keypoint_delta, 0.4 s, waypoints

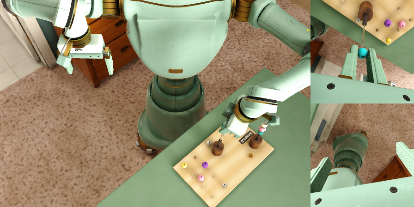R -222 670 553, 0 100 0, -100 0 6, 110. L 174 827 434, -28 95 13, -44 0 -90, 16. Camera 1020, -4 84 54, 100 5 0

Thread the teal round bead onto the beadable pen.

R500500500 L507510510496496498481500469
